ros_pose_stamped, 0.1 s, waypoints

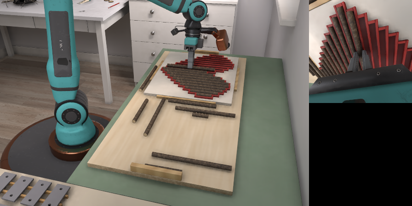R 589 34 51, -7 -19 -98, 34 92 -20, 12. Camera 372 -1155 603, 4 85 -52, 100 -6 -2
pose: {position: {x: 0.5885, y: 0.0341, z: 0.0514}, orientation: {x: -0.175, y: -0.980, z: 0.097, w: 0.016}}
gripper: {position: 0.0124}

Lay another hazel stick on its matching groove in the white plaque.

pose: {position: {x: 0.5883, y: 0.0340, z: 0.0480}, orientation: {x: -0.174, y: -0.981, z: 0.090, w: 0.015}}
gripper: {position: 0.0000}
